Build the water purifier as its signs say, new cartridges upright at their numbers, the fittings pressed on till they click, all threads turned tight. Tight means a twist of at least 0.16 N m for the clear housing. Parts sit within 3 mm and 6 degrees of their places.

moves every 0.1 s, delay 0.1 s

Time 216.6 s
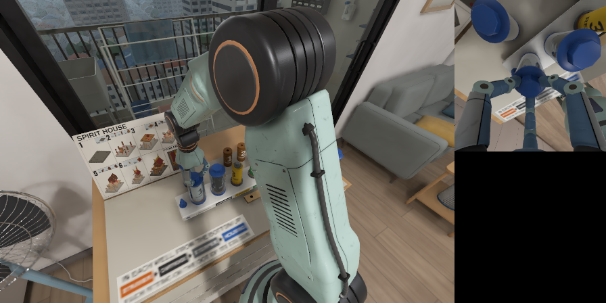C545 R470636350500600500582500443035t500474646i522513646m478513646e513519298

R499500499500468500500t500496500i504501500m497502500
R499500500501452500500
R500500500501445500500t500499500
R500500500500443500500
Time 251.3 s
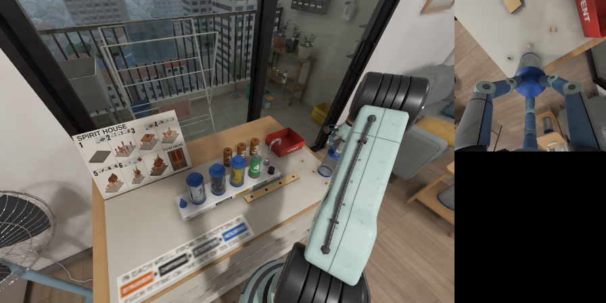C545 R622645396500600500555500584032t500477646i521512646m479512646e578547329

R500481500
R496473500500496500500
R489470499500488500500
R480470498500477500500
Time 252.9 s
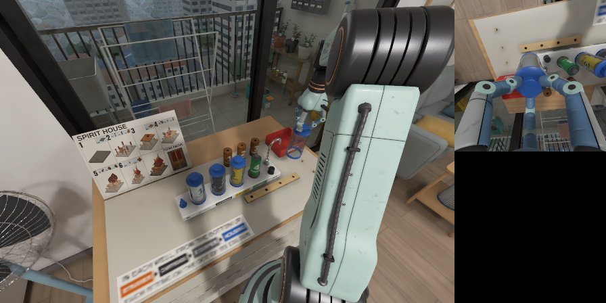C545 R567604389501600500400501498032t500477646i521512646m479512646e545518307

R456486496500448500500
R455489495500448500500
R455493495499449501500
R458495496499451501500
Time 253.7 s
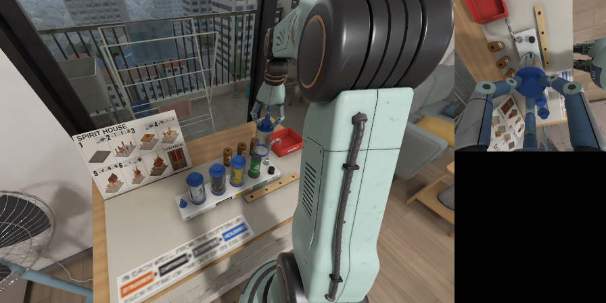C545 R534599384501600500477500403032t500477646i521512646m479512646e536515300

R496503500
R500503500
hold
R500500500
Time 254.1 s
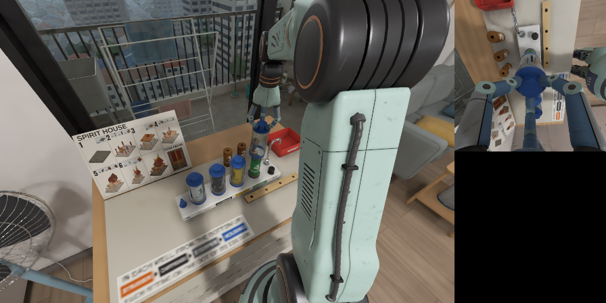C545 R532600384500600500487500401032t500477646i521512646m479512646e535515300

hold
hold
hold
R500504499
R500511499500501500500
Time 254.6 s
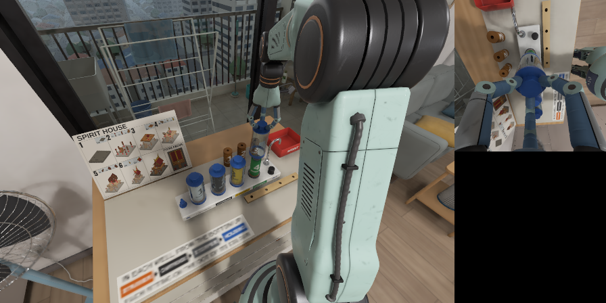C545 R532601384500600500486500401032t500477646i521512646m479512646e535515300

R499524499
R500535500
R500542500
R500545500
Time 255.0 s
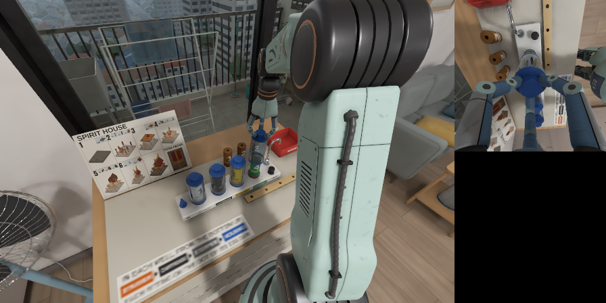C545 R531615384500600499486499401032t500477646i521512646m479512646e535517305

R500541500
R500535499
R500526499
R501517500
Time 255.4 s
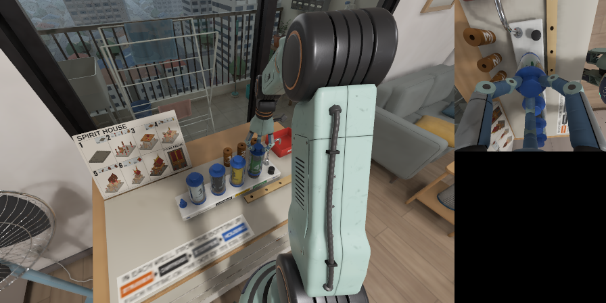C545 R531631383500600499486499401032t500477646i521512646m479512646e534521311

R501510500
R500506500500504500500
R499503500500523500500
R500502498500544500500
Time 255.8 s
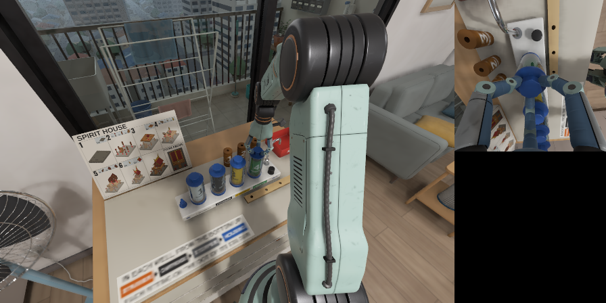C545 R531634384500600500471500404032t500476646i521512646m479512646e534522312

R500502498500553500500
R499502499500556501500
R499502499499556501500
R499502499499556501500
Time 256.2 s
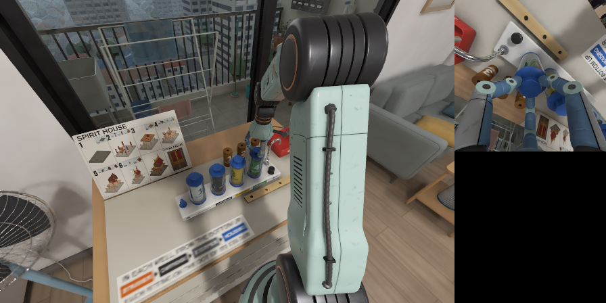C545 R531634384500600500411500454032t500476646i521512646m479512646e534522313

R499502499499557500500
R499502499500556500500
R499502500500555501500
R499502500500555501500
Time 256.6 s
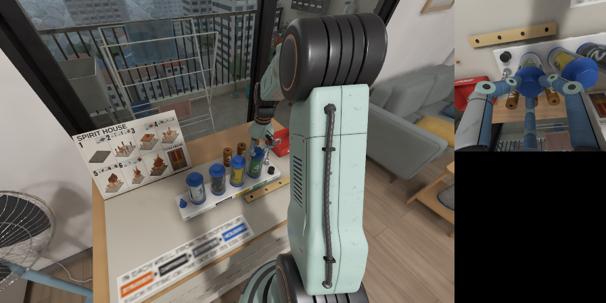C545 R531634384500600501407500536032t500476646i521512646m479512646e534522313

R499502500499556501500
R500502501499556501500
R500502501500556500500
R500502501500556500500
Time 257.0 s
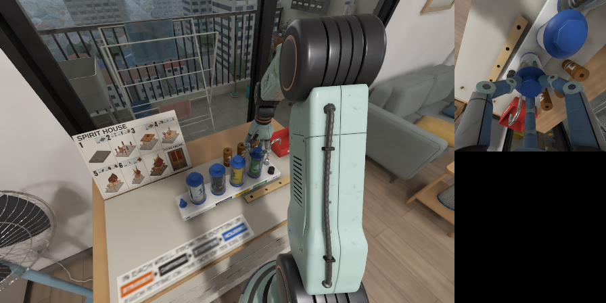C545 R531634384500600500463500593032t500476646i521512646m479512646e534522313

R500502501500557500500
R501501501500557500500
R501501501500556501500
R501501500500556501500
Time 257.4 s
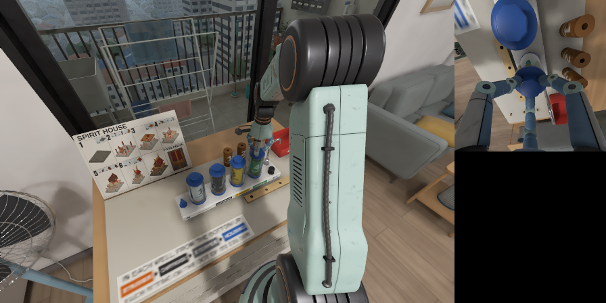C545 R531634384500600500545500589032t500476646i521511646m479512646e534522313

R501501500500556500500
R501501500500555500500
R501500500500555500500
R502500500500557500500
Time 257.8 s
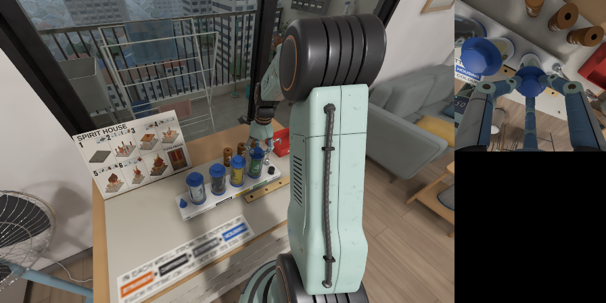C545 R531634384500600500596500527032t500476646i521511646m479512646e534522313

R502500500500557500500
R502500499500556500500
R502500499500556500500
R501500499499556500500
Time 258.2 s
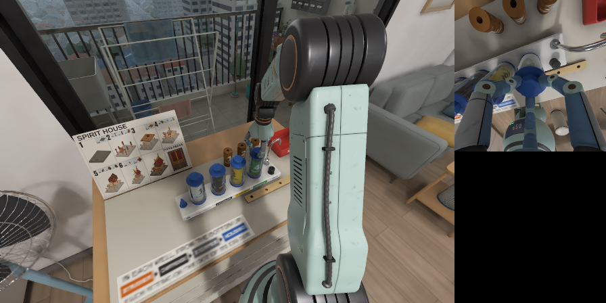C545 R531635384500600500584500446032t500476646i521511646m479512646e534522313

R501500499499556500500
R501500499500552500500m524486486
R501499498500533500500
R501499498500512500500
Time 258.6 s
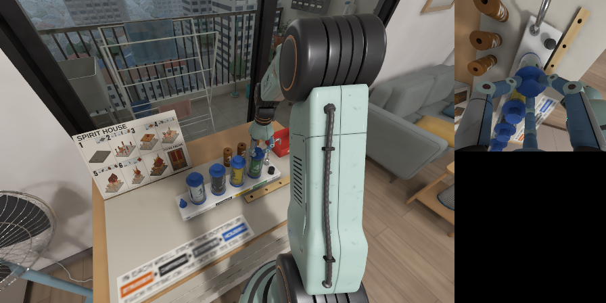C545 R531635384500600500531500405032t500476646i521511646m479512646e534522313

hold
hold
R500499500499499500500t500516493i480489490m519489491
R499499500499497500500t500506498i493496497m507496497
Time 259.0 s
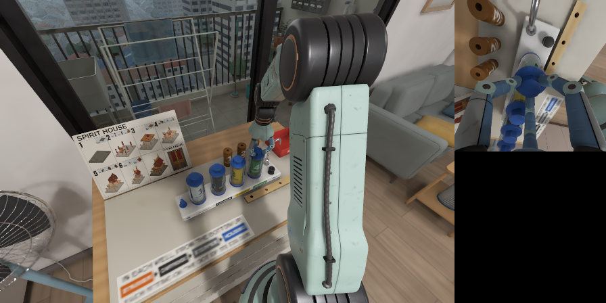C545 R531635384500600500529500404032t500476646i521512646m479512646e534522313

R499499500500493500500t500499500i501500500m499500500
R499499500500486500500t500497500i503501500m498502500
R500500500500468500500t500495500i504502500m496502500
R500500500500452500500t500492500i506503500m494504500
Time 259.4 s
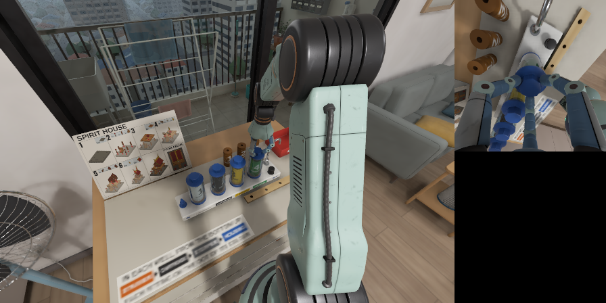C545 R531634384500600500554500416039t500472647i524514647m476513646e534522313

R500500500500445500500t500494500i505503500m495503500
R500500500500443500500t500497500i503502500
R500500500500443500500
R500500500501443500500
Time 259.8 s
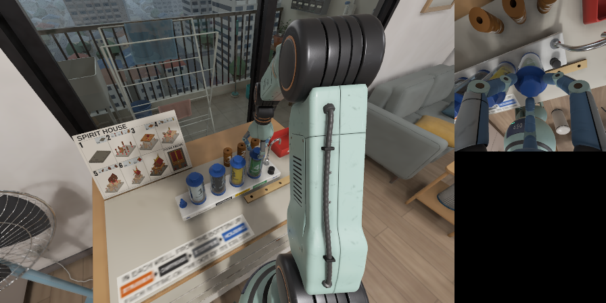C545 R531634384500600499599500484050t500467647i529516647m471516646e534522313

R500500500501443500500
R500500500500443499500
R500500500500443499500
R500500500500443500500
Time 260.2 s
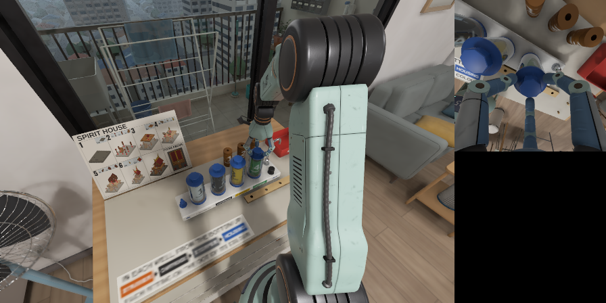C545 R531634384500600500576500565050t500467647i529516647m471516646e534522313

R500500500500443500500
R500500500500443500500
R500500500500442500500
R500500500500442500500
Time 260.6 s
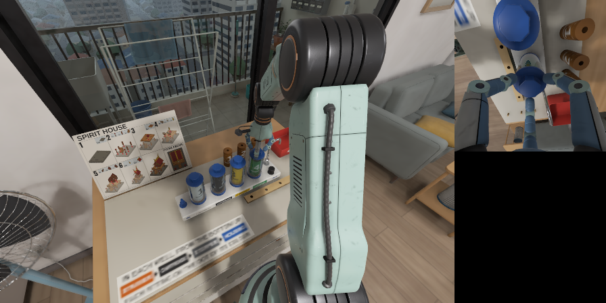C545 R531634384500600500511500599050t500467647i529516647m471516646e534522313

R500500500500443499500
R500500500500443499500
R500500500500443500500
R500500500500443500500
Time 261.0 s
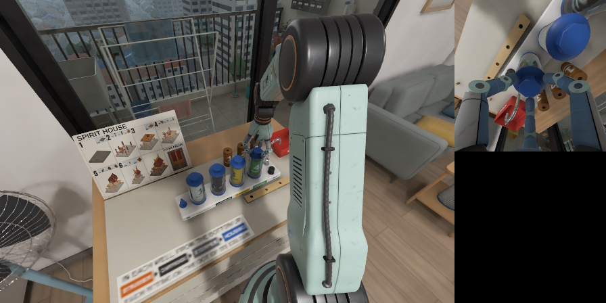C545 R531634384500600500424500565050t500467647i529516647m471516646e534522313

R500500500500442500500
R500500500500447500500
R500500500500467500500
hold
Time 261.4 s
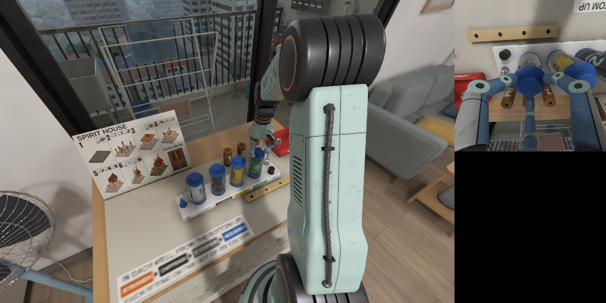C545 R531634384499600500400499499050t500467647i529516647m471516646e534522313

hold
R500500500500500500500
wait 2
Rt500506500i495497500m505498500
Rt500512500i490494500m510495500
Rt500506500i495498500m505498500
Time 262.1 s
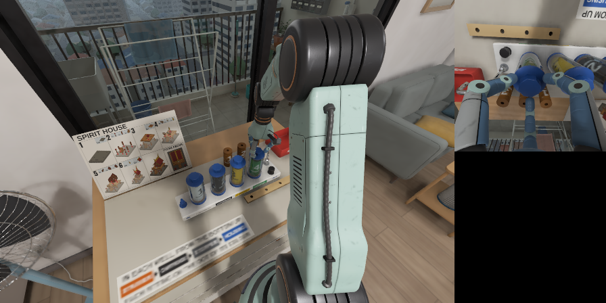C545 R531634384499600500400499498045t500470647i527515647m473515646e534522313

Rt500506498i492496497m507496498
Rt500512494i485492492m514491493
Rt500520490i476486486m523486486
R500500500500504500500t500520490m523486486
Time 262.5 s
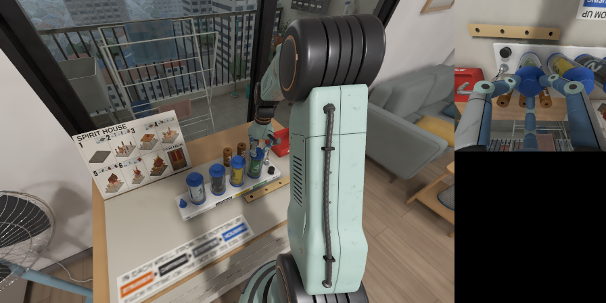C545 R531635384500600500400500498033t500475646i521512645m479512646e534522313

R500500500500522500500m523487487
R500500500500542500500t500519491
R500500500500551500500
R499500500500554500500i477486487
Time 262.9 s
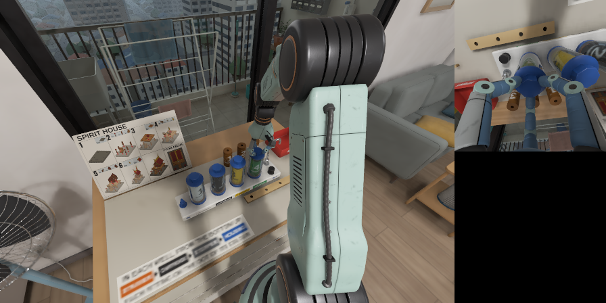C545 R531635384500600500408500539032t500476646i521512645m479512645e534522313

R499500500500554500500
R500500500500553500500
R500500500500553500500
R499500500500553500500
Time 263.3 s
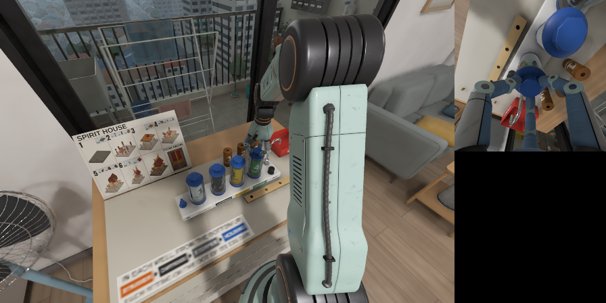C545 R531635384500600500465500594032t500476646i521512645m479512645e534522313

R499500500500554500500
R499500500500554501500
R499500500500554501500
R500500500500554500500
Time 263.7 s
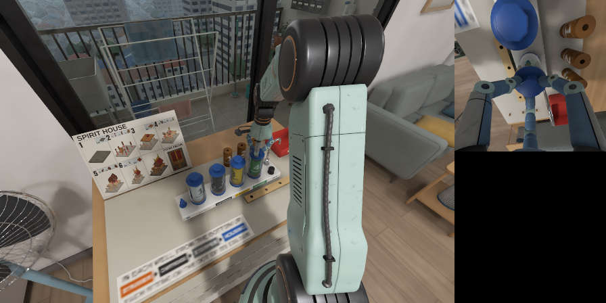C545 R531635384500600500544500590032t500476646i521512645m479512645e534522313

R499500500500553500500
R499500500500553500500
R499500500500553500500
R499500500500553501500m522485488
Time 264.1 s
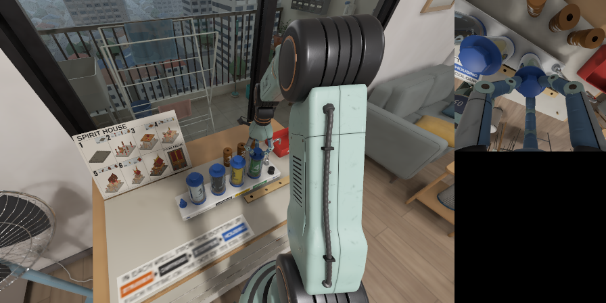C545 R531635384500600500595500530032t500476645i521512645m479513645e534522313

R499500500500553501500
R500500500500553500500
R499500500500554500500
R499500500500553500500
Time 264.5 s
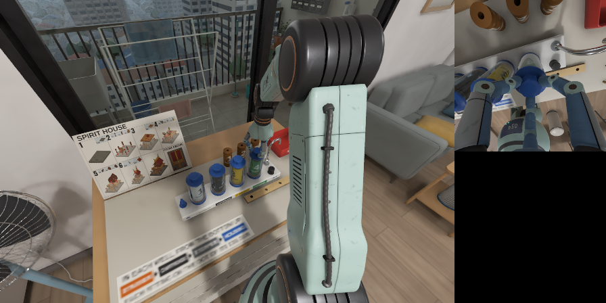C545 R531635384500600500588500452032t500476645i521512645m479512645e534523313

R500500500500554501500
R499500500500549501500
R499500500500531500500
hold
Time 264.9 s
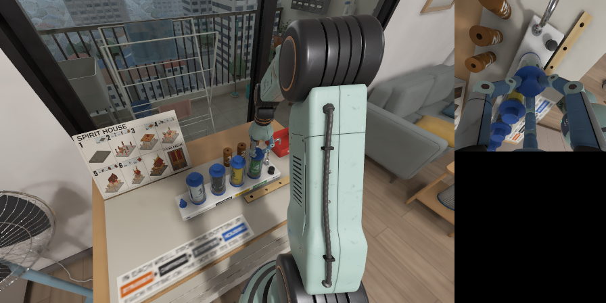C545 R531635384500600500533500405032t500476645i521512645m480512645e534523313

R500500500500502500500
hold
Rt500514494i482489491m517489491
R500500500500499500500t500505499i494496498m506496498
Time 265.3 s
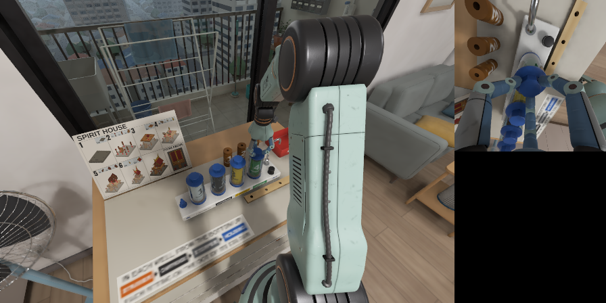C545 R531635384500600500528500404032t500476646i521512645m480512645e534523313

R499500500500497500500t500499500i501500500m499500500
R499500501500492500500t500497500i503502500m498502500
R500500501500485500500t500496500i504502500m496503500
R500500500501469500500t500494500i505503500m494504500
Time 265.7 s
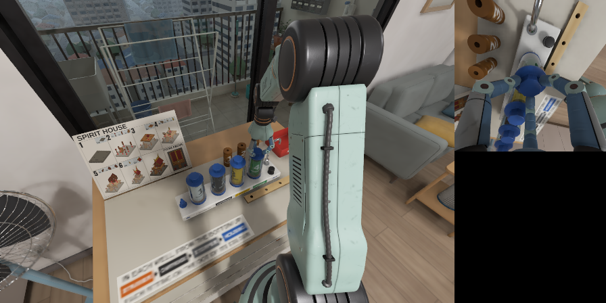C545 R531635384500600499537499407038t500473646i524514646m477513646e534523314

R500500500501452500500i505503501m495503501
R500500500500444500500i503502501
R500500500500444500500
R500500500500443500500
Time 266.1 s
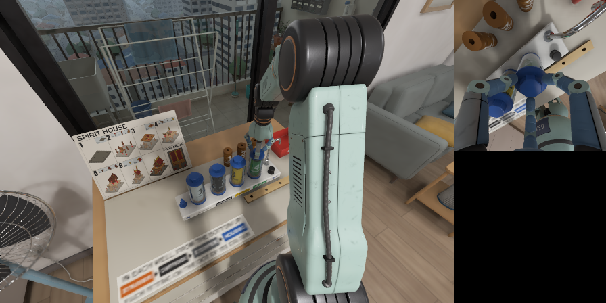C545 R531635384500600500589500454049t500467646i529516647m472517646e534522313

R500500500500443500500
R500500500500443500500
R500500500500443500500
R500500500500444500500
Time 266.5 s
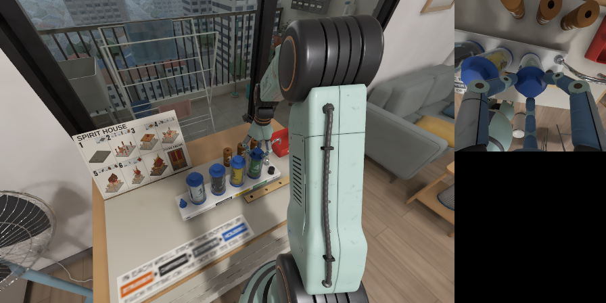C545 R531635384500600500593500537049t500467646i529516647m472517646e534523313

R500500500500443500500
R500500500501443500500
R500500500501443500500
R500500500500443499500
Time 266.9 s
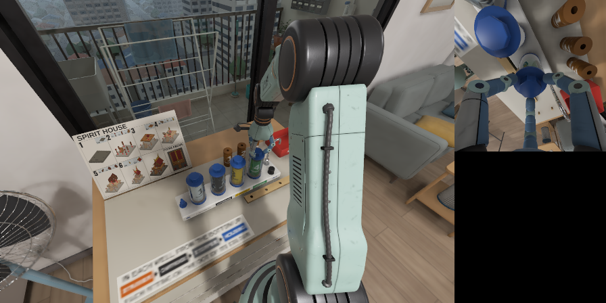C545 R531635384500600500532500595049t500467646i529516647m472517646e534522313

R500500500500442499500
R500500500500443500500
R501500500500443500500
R500500500500443499500
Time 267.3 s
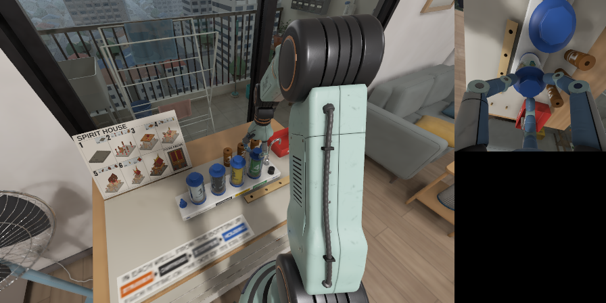C545 R531635384500600500448500586049t500467646i529516647m472517646e534522313

R500500500500443499500
R500500500500443500500
R500500500500447500500
R500500500500468500500
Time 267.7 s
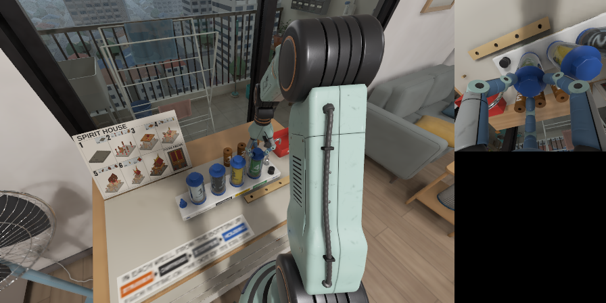C545 R531635384500600500401500517049t500467646i529516647m472517646e534522313

R500500500500489500500
hold
hold
Rt500505501i494497500m505497500
Rt500511501i490494500m509494500
